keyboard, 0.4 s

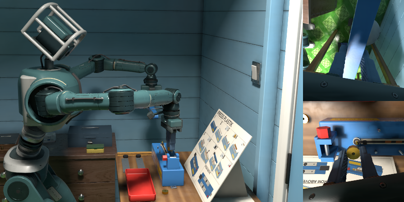R 87 533 1606, 1 100 0, -34 0 94, 23. L 5 505 2188, 0 100 -1, 99 0 12, 25. Base. Camera 1477, 0 21 98, 100 -2 0

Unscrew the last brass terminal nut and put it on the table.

R> d10 r11 s82 i1 e44 x23 L> x25
